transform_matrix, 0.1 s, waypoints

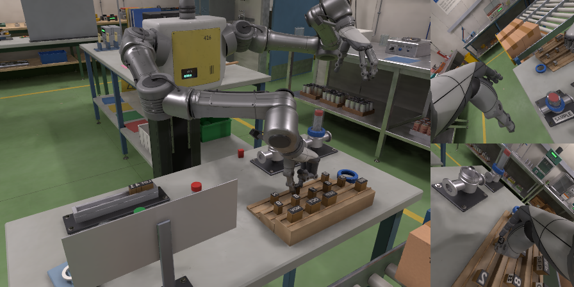R 740 -60 41, 0 0 -100, -9 100 0, 9, tips 16 32 134, 17 68 136, 7 47 80, -11 43 71. L 598 312 272, 0 0 -100, -100 0 0, 104, tips 9 10 133, 25 -112 135, 7 -113 135, -11 -113 131. Base. Camera 1262 -680 548, -75 50 -44, 56 83 -1
right matrix: -0.996 -0.085 0.003 0.740 -0.085 0.996 0.000 -0.060 -0.003 0.000 -1.000 0.041; gripper: 0.009; thumb: 0.016 0.032 0.134; index: 0.017 0.068 0.136; middle: 0.007 0.047 0.080; ring: -0.011 0.043 0.071
left matrix: 0.000 -1.000 -0.002 0.598 -1.000 0.000 -0.001 0.312 0.001 0.002 -1.000 0.272; gripper: 0.104; thumb: 0.009 0.010 0.133; index: 0.025 -0.112 0.135; middle: 0.007 -0.113 0.135; ring: -0.011 -0.113 0.131
base: 0.000 0.000 0.000

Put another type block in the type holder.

right matrix: -0.996 -0.085 0.003 0.740 -0.085 0.996 0.000 -0.059 -0.003 -0.001 -1.000 0.040; gripper: 0.003; thumb: 0.016 0.036 0.134; index: 0.017 0.062 0.136; middle: 0.007 0.047 0.079; ring: -0.011 0.044 0.070
left matrix: 0.000 -1.000 -0.001 0.598 -1.000 0.000 0.000 0.312 0.000 0.001 -1.000 0.272
base: 0.000 0.001 -0.001
